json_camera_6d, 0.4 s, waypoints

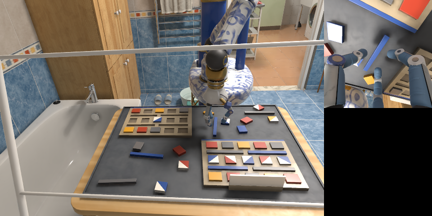R 209 46 919, 9 85 52, -97 -4 24, 46, tips 0 -33 147, 26 15 146, -26 15 146. Base. Camera 593, -8 -85 -52
{"arm": {"position": [0.209, 0.046, 0.919], "rotation": [-0.229, 0.524, -0.820, -0.969, -0.043, 0.244], "gripper": 0.046, "thumb": [0.000, -0.033, 0.147], "index": [0.026, 0.015, 0.146], "middle": [-0.026, 0.015, 0.146]}, "base": [0.000, 0.000, 0.000]}

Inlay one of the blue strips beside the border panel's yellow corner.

{"arm": {"position": [0.210, 0.053, 0.925], "rotation": [-0.229, 0.524, -0.820, -0.969, -0.043, 0.244], "gripper": 0.044, "thumb": [0.000, -0.030, 0.147], "index": [0.026, 0.015, 0.146], "middle": [-0.026, 0.015, 0.146]}, "base": [0.000, 0.000, 0.000]}
